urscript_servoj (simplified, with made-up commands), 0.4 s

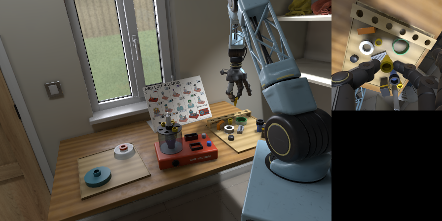R joints 49 34 -22 98 16 51 37, 346 -625 201, 0 -1 -100, -42 -91 1, 21, tips 0 -23 175, 30 95 176, 0 21 178, -30 100 175. Torso joints 506. Base. Camera 119 649 699, 44 -80 -40, -89 -44 -10
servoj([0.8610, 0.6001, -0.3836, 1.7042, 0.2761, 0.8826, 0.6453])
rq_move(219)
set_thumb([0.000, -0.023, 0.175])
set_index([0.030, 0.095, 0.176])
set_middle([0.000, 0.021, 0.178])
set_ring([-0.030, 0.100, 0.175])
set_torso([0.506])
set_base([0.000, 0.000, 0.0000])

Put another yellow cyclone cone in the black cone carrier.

servoj([0.7744, 0.4576, -0.3332, 1.7814, 0.1867, 0.9323, 0.6004])
rq_move(244)
set_thumb([0.000, -0.018, 0.174])
set_index([0.030, 0.094, 0.176])
set_middle([0.000, 0.011, 0.174])
set_ring([-0.030, 0.100, 0.174])
set_base([0.000, 0.000, 0.0003])
